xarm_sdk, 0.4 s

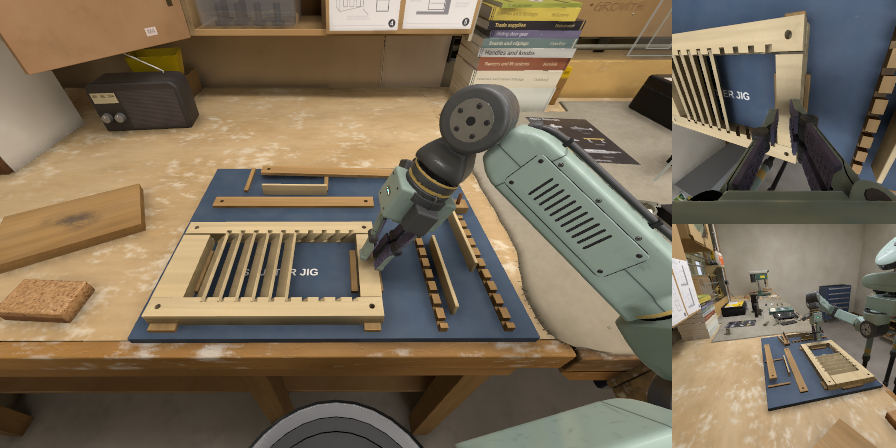R 544 -63 74, 1 38 -92, 0 -92 -38, 14. Base. Head 0 44. Camera 238 0 434, 72 0 -69, 0 -100 0
arm.set_servo_cartesian([544.3, -62.6, 74.1, -157.5, -0.3, 0.0])
arm.set_gripper_position(99)
base.move(0.0, 0.0, 0.0)
head.move(0.1, 43.9)

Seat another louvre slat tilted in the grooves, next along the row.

arm.set_servo_cartesian([540.1, -155.9, 72.5, -174.6, 0.0, 0.5])
